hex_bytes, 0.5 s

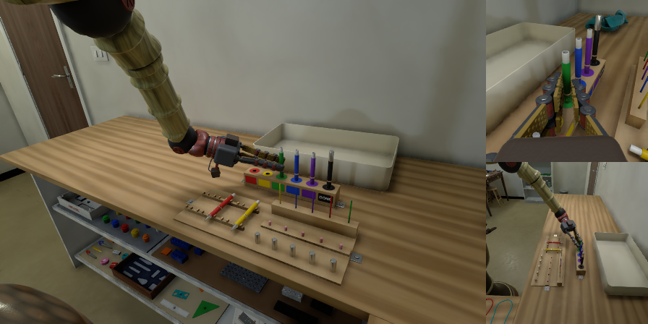R 74 355 698, 94 34 -3, -3 1 -100, 11. Base. Camera 436, -3 44 90, 100 7 0

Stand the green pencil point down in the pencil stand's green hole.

80280180A7FF80E800D10800800800
